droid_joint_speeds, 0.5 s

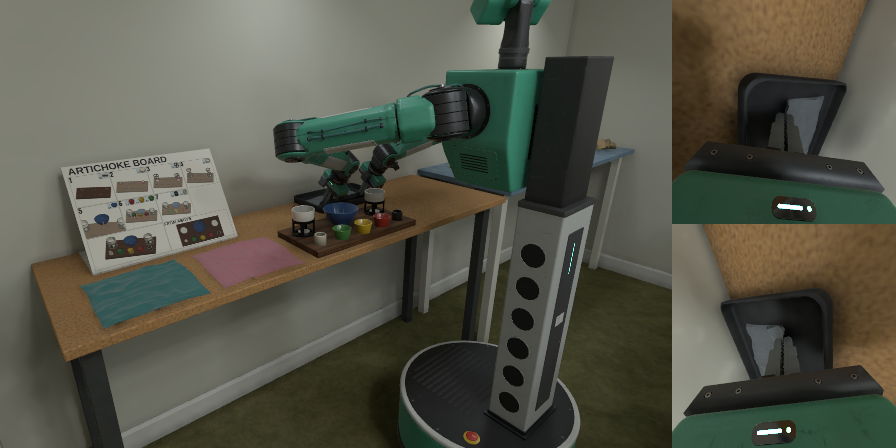R joints 74 20 -100 95 37 -72 -1, 655 -26 31, 58 0 -82, -82 1 -58, 2. L joints 77 39 -104 103 37 -62 -6, 653 166 30, 58 0 -82, 82 0 58, 2. Torso joints 641. Base. Camera -587 1143 523, 72 -60 -35, -64 -77 -1

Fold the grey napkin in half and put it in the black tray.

[0.00, 0.00, 0.01, 0.00, 0.00, 0.00, 0.01, 0.85, 0.00, -0.01, 0.00, 0.00, 0.00, -0.02, 0.00, 0.86, 0.000, 0.000, 0.000, 0.000]
